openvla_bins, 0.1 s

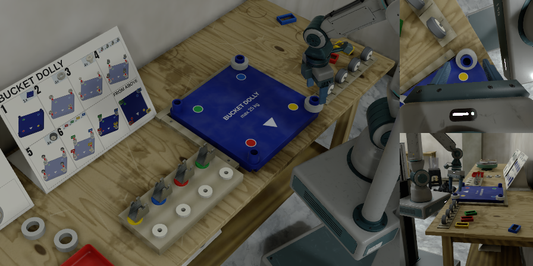R 350 -125 1654, 12 66 74, 30 69 -66, 72. Base. Camera 1200, 1 -69 -72

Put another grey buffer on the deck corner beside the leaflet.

128 128 128 128 128 128 168 128 128 128
